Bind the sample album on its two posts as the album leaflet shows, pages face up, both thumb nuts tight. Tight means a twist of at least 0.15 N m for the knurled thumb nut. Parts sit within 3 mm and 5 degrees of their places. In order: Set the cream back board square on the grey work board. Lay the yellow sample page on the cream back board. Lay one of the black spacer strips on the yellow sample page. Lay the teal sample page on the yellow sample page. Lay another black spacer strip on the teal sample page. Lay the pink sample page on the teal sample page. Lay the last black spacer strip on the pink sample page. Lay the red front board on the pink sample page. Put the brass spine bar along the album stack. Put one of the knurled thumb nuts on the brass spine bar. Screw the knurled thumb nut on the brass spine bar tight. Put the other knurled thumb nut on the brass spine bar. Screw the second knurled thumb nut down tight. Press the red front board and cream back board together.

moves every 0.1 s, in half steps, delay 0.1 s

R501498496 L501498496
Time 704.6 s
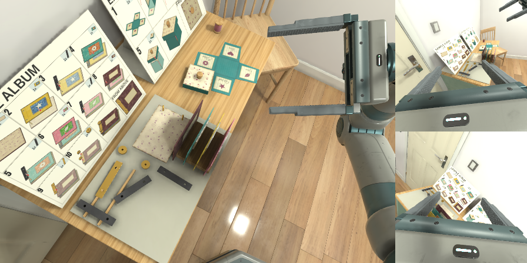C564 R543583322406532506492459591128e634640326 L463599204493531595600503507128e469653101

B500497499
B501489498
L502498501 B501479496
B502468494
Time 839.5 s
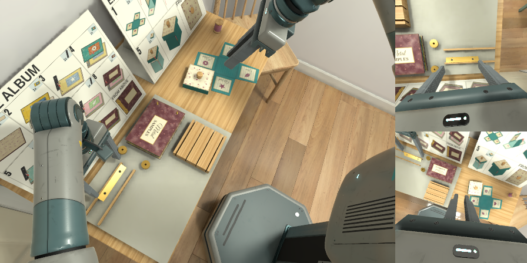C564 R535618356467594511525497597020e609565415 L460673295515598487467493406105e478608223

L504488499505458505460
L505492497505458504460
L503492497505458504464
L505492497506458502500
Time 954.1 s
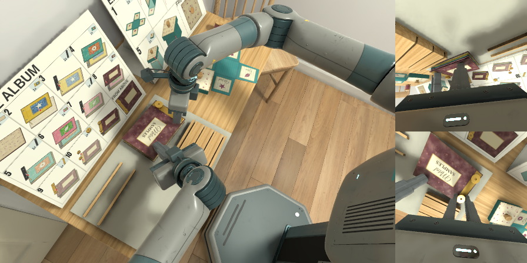C564 R507672343500600500520500598023e573620394 L492671318459570559418500443000e480621204

R502498501500630500500
R502498501500630500500
R502498501500630500500
R502498501500630500500e497534482
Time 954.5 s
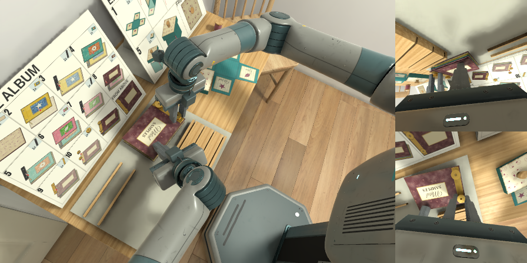C564 R507672343500600500585500553023e573624392 L492671318459570559418500443000e480621204

R502498501500630500500
R502498499500626500500
R502498499500608500500e497504495
R502498499500584500512e498478508
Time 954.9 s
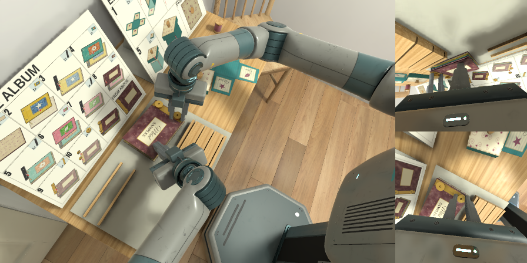C564 R507672343500600500597500476023e573630389 L492671318459570559418500443000e480621204

R502498499500550500500
hold
hold
R502498501
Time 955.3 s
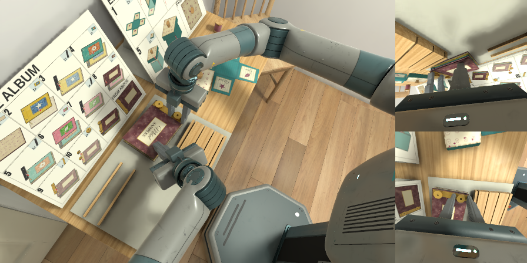C564 R507672343500600500586500449035e573628390 L492671318459570559418500443000e480621204

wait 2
R502498501500478500500e501472513
R500498500500450500500e498442522
R502498501500416500500e497432524
R502498501500392500500
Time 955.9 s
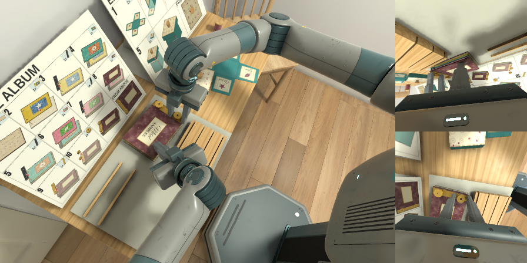C564 R507672343500600500592500460035e573623392 L492671318459570559418500443000e480621204

R502498499500376500500
R502498499498370499500
R502498499498368499500
R502498501500368500500
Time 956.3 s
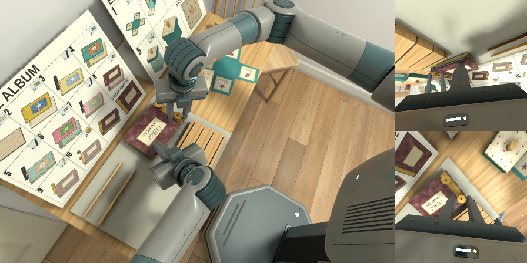C564 R507672343500600500595500531035e573616395 L492671318459570559418500443000e480621204

R502498501499370502500
R502498499499370502500
R502498499500370500500
R502498501500368500500
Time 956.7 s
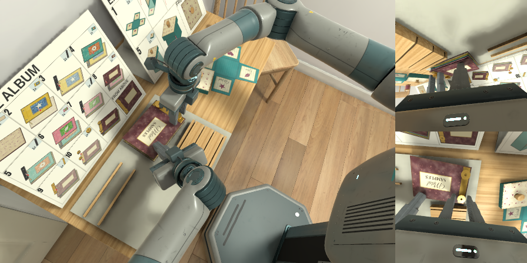C564 R507672343500600500543500590035e573613396 L492671318459570559418500443000e480621204

R500496500500368500500
R502498501500368500500
R502498501500370500500
R502498501500370500500
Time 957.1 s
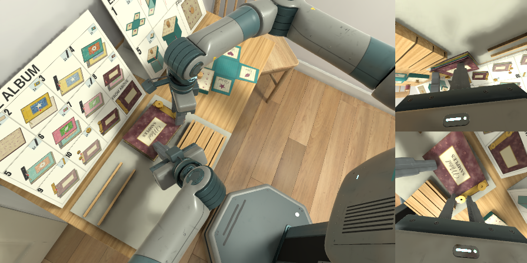C564 R507672343500600500463500593035e573610396 L492671318459570559418500443000e480621204

R502498501500370500500
R502498501500368500500
R502498499500368500500
R502498499500368500500
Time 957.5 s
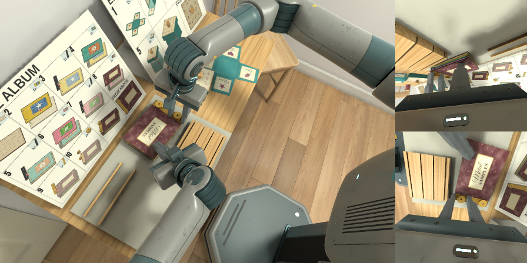C564 R507672343500600500407500537035e573607396 L492671318459570559418500443000e480621204

R502498499500368500500
R500498500500370500500
R500498500500370500500
R502498501500370500500
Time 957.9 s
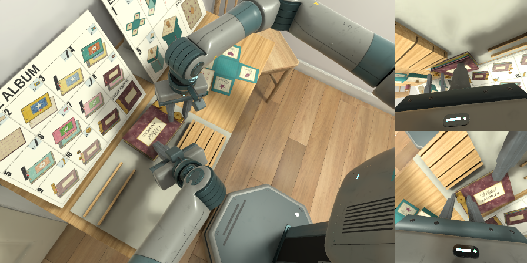C564 R507672343500600500410500457035e573605397 L492671318459570559418500443000e480621204

R502498499500368500500
R502498501500368500500
R502498501500368500500
R502498501500372500500
